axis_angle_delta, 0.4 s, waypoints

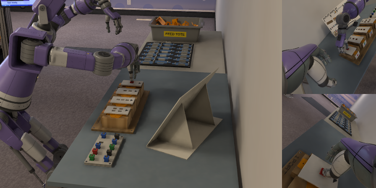R 526 150 101, 0 1 -100, 25 97 1, 27, tips 15 26 124, 24 67 126, 6 67 125, -10 40 66. L 425 358 317, 0 0 -100, -77 64 0, 48, tips 15 -15 125, 24 -78 125, 6 -79 125, -10 -40 67. Base. Camera 441 -1828 843, 6 92 -39, 100 -7 0

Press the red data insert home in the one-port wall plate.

right position: -0.1 -0.2 -0.2; gripper: 2.7; thumb: 0.0 0.0 0.0; index: 0.0 0.0 0.0; middle: 0.0 0.0 0.0; ring: 0.0 0.0 0.0
left position: 0.0 0.0 0.0; gripper: 4.8; thumb: 0.0 0.0 0.0; index: 0.0 0.0 0.0; ring: 0.0 0.0 0.0
base: 0.0 0.0 0.0
